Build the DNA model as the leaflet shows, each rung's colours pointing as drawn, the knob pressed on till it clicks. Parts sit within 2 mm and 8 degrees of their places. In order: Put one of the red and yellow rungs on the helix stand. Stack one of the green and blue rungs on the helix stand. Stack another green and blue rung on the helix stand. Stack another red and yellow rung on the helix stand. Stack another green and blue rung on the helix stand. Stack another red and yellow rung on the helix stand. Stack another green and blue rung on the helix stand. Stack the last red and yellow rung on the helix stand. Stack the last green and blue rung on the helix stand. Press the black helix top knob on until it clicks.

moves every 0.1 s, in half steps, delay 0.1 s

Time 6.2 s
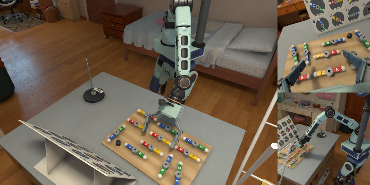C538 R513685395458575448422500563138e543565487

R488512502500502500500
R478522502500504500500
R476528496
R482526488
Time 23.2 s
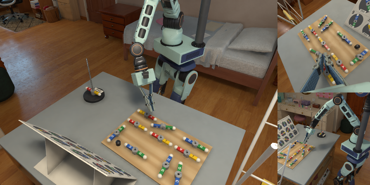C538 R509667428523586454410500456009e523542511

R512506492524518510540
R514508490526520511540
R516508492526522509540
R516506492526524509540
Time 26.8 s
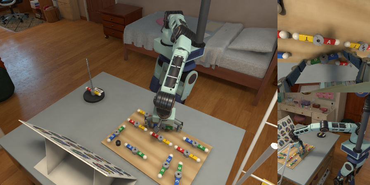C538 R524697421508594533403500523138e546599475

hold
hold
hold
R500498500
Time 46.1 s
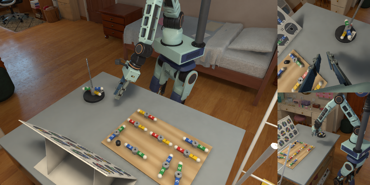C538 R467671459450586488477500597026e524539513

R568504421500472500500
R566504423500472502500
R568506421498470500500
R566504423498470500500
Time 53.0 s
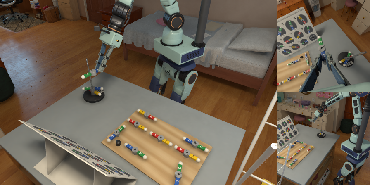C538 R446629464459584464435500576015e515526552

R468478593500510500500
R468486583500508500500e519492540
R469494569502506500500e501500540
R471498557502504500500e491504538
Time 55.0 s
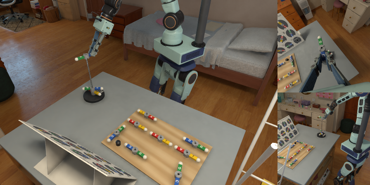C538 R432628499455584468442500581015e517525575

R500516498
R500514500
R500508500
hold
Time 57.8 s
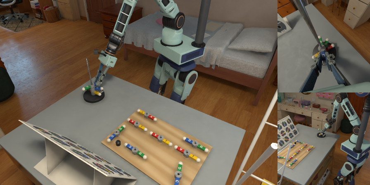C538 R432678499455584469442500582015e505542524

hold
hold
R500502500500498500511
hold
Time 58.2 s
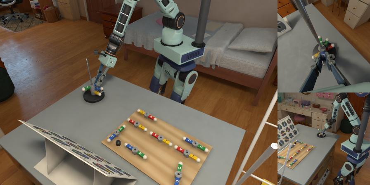C538 R432678499455584468442500581015e504542524

hold
R500500500
R502490502
R506472504
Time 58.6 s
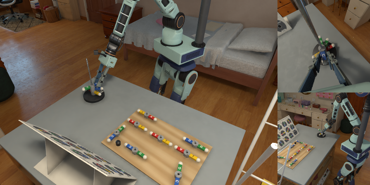C538 R432678499456584468441500581026e504542524

R518458498500496500500
R534450479500488498500
R551460459500480498500
R565478439500472500500
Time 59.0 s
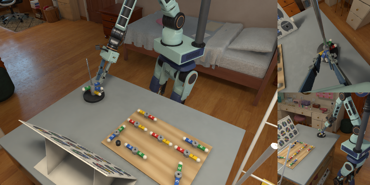C538 R437669496458584465437500577026e509536531

R572494423500466500500
R574502419500466500500
R574504421500464500500
R574508421500462498500
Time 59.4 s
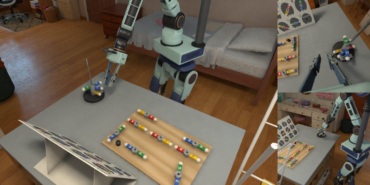C538 R453668480467584456420499559026e515533531

R570510423500464498500
R569508425500464500500
R569508427500462500500
R565510431500462498500
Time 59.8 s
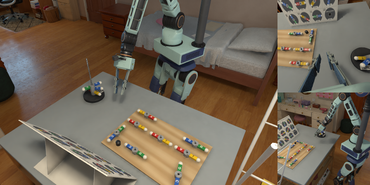C538 R471669461483584449405499531026e516534527

R563508429498462498500
R563508431498464498500
R565508433500464500500
R565508435500462500500
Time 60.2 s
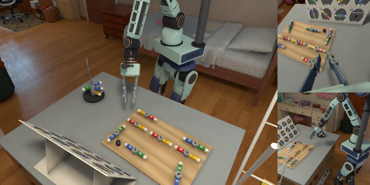C538 R483671447496584446400500507026e514537523

R565506431500462498500
R563508433500464498500
R565508431500462500500
R565508429500462500500
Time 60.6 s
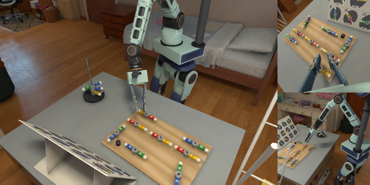C538 R498673432512584447402500478026e515542515

R567508427500464500500
R571508425500464500500
R571510425498464500500
R571514425498464500500
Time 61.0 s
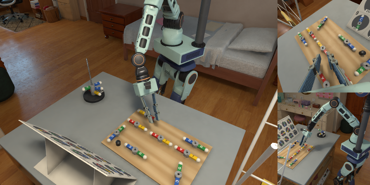C538 R513674416527584453413501452026e519549504

R567516429500468500500
R563518433500472500500
R553520443498476500500
R545522455498480500500
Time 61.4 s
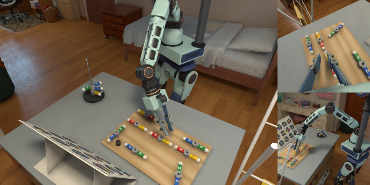C538 R527678401537584461427501432026e524561492

R533522465498484500500
R526522475498488500500
R516518486498492500500
R506508494
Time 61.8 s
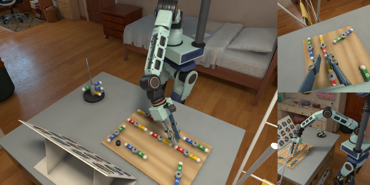C538 R535683394541584465435500424026e527571486

hold
hold
hold
R502510490
R506520482500498500500
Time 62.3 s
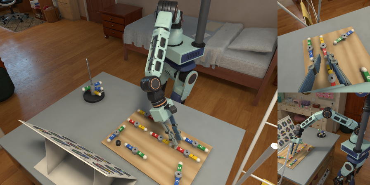C538 R535684393542584465436500424026e527572486

R510526482
R512524486500498500500
R512520490
R510518492
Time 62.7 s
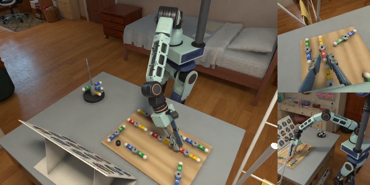C538 R537688390542584466437500423026e527579483

R508514494
R504512496
hold
hold
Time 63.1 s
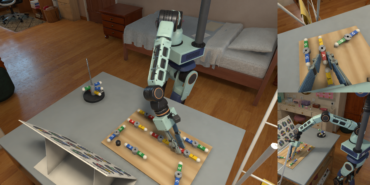C538 R538692389542584466437500423026e528582481

R500500500500500500474
hold
hold
hold
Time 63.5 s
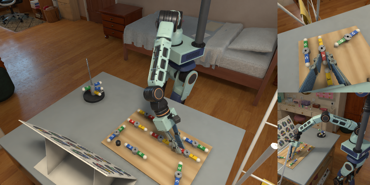C538 R538692388542584466437500423016e528582481

hold
hold
R500496500
R500478500e510484504
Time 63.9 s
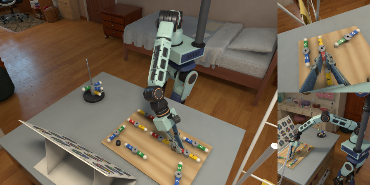C538 R538692388542584466437500423015e528582481

R498458500
R492438506500504500500
R480428516500506500500
R457426531500508500500
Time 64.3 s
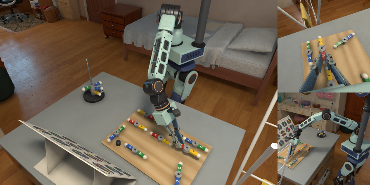C538 R537682389541584464435500424015e529576483

R439434543502512500500
R427442549502514498500
R423450554500514498500
R419456556500516500500
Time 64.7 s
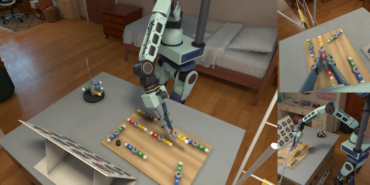C538 R523668399538584461428500430015e526561492

R419458558502518500500
R419462558502522500500
R417464560500524500500
R421464562500526500500
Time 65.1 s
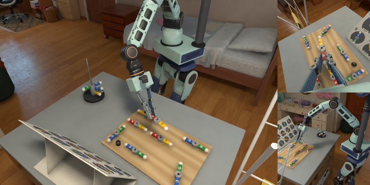C538 R505659412531584455418500443015e521550503

R423464564502528500500
R425464566502530500500
R427462569500530498500e507464544
R429464571500532500500e511464544
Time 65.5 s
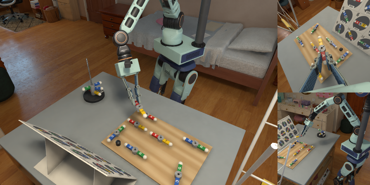C538 R486649428519584449407500465015e520539516

R433464571500532500500
R434462577502532500500
R438464579502532500500
R440464581500530500500
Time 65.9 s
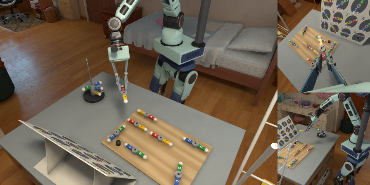C538 R471641445506584445401500489015e522531527

R444464581500528500500
R446464583502528500500
R448466585502526500500
R448468587502522500500
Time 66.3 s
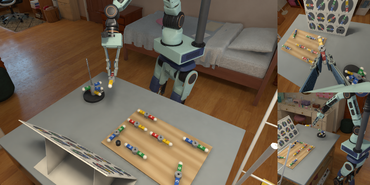C538 R460634461495584445400500508015e525527535

R446470587502520498500
R444472585500518498500
R446474585500516500500
R448480579500512500500
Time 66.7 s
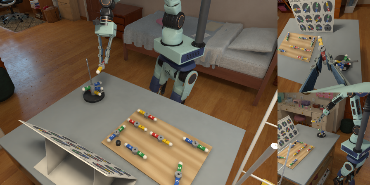C538 R447628480488584446402500522015e526524543

R449486571500510500500
R455494559502508500500
R463498549502508500500
R471500537500506502500
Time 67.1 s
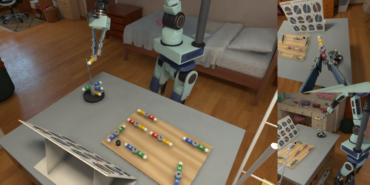C538 R437625494484584448404500529015e524524546

R477502526500504502500
R486502514
hold
R500500500
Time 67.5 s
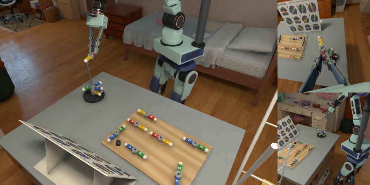C538 R433625499483584448405500532015e521525547

hold
R498500500
R488502504
R476502508
R472504509
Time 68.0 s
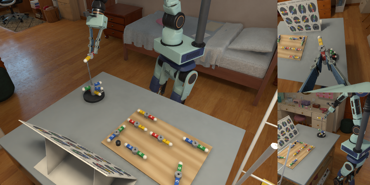C538 R432625500482584448405500532015e521525546

R474506509
R482506506500502500500
R488506504
R494508502
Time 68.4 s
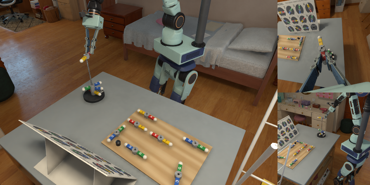C538 R426627501483584448405500532015e516527544

R498510500
R502512500
R502514500
R500516500
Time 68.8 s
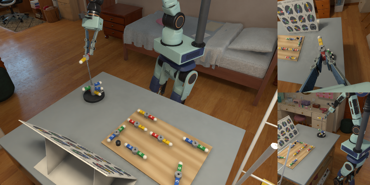C538 R425629502482584448405500532015e515528544

R500516500
R500510500
hold
hold
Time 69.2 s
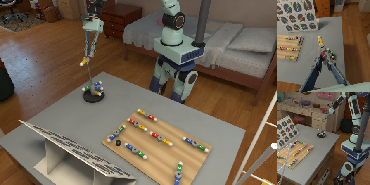C538 R425632502482584448405500532015e514529543

R500520500e492508488
R500540500
R500560498
R500568500
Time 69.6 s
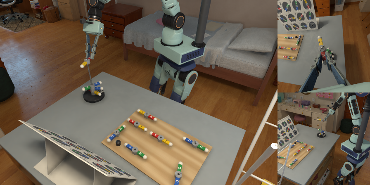C538 R426636502482584449405500532015e512530541

R500574498
R500570498
R500564498
R500560498
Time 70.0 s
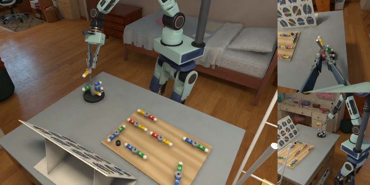C538 R426652502482584448405500533015e504535539

R500556498
R500548498
R500542498
R500538498
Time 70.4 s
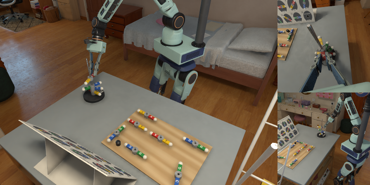C538 R426664502482584448405500533015e497540537

R498532498500498500500
R498526498
R500520498
R500516498
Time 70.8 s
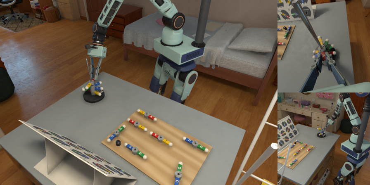C538 R426672502483584448405500532015e492545536

hold
hold
R500508498502500500511
hold
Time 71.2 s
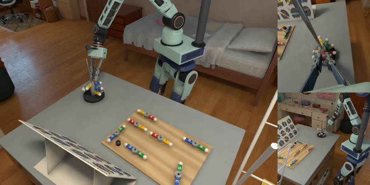C538 R426672502483583448405500532015e492545537

R498506498
hold
R500496502
R502480504
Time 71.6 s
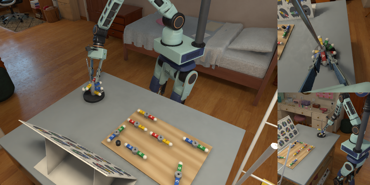C538 R426674501483584448405500532026e492545536

R506462508
R520448502500502500500
R536444489500504500500
R555454467500504500500
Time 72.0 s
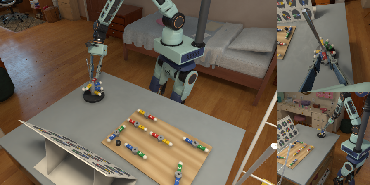C538 R429665502482584449406500533026e500538538

R573470451500506498500e566462495
R581482440500508498500
R583488434500508500500
R579496432500510500500
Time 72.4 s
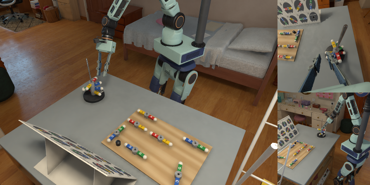C538 R443659493480584449407500537026e511531538

R575502428498512500500
R568508421498512500500
R560512417500514500500
R554522415500514498500
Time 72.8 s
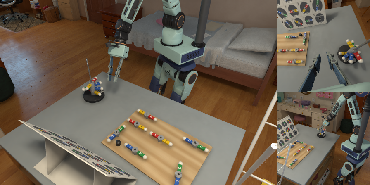C538 R459658477475583451411500545026e521528536

R546528413500514500500
R538532409500514500500
R532534405498512500500
R526538407498510502500
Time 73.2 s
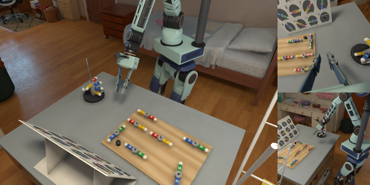C538 R470665458471584455416500555026e527532523

R522542410498510502500
R516540420498508502500
R511540430500506500500
R505538442
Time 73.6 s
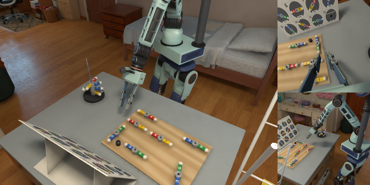C538 R476674439467584457421500561026e534543505

R499536454498502502500
R497530466498502502500
R496524476
R494514490
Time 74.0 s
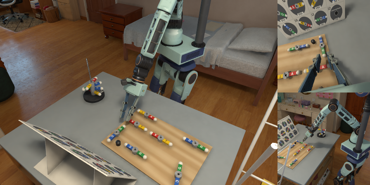C538 R477682429466584458422500563026e535552496

hold
hold
hold
R494510492500502500500
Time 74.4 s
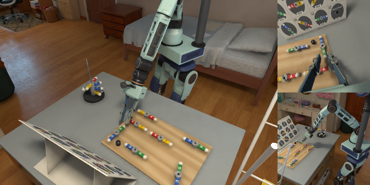C538 R476684427466584458422500563026e535554495

R488522486
R486528484500502500500
R488524486
R492522490
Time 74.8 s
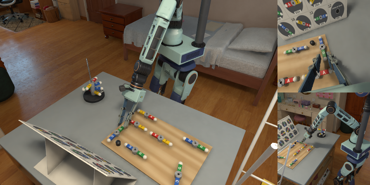C538 R474688425465584458423500564026e533558492

R492518492
R494514492
R496510494
hold
